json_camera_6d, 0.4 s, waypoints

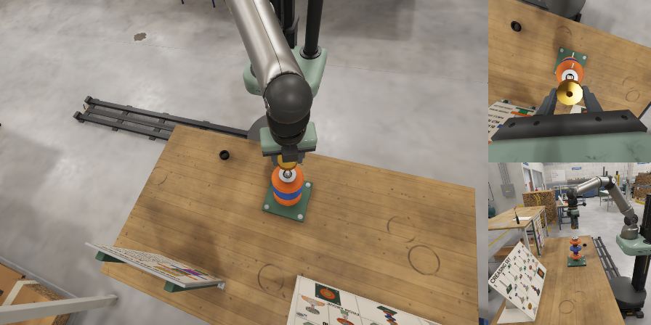R 107 -8 584, 16 42 89, 99 -11 -12, 48. Base. Camera 1632, -16 -43 -89
{"arm": {"position": [0.107, -0.008, 0.584], "rotation": [-0.042, -0.899, 0.435, 0.987, -0.106, -0.124], "gripper": 0.048}, "base": [0.000, 0.000, 0.000]}

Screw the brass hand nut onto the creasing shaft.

{"arm": {"position": [0.115, 0.013, 0.625], "rotation": [-0.041, -0.899, 0.436, 0.986, -0.106, -0.125], "gripper": 0.038}, "base": [0.000, 0.000, 0.000]}
